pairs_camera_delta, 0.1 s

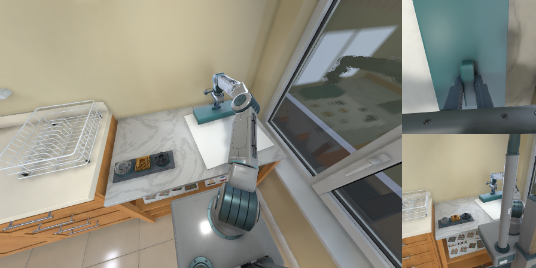R 115 -202 1011, 0 63 77, -35 -72 59, 18. Base. Head -15 51. Camera 736, 0 -63 -77

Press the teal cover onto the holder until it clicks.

position x=-5 y=-17 z=-28 rotation rx=+0.1 ry=+0.0 rz=+0.1 grip=-18 | base forward=+0 left=+0 turn_left=+0.0 | head pan=+0.1 tilt=+0.0
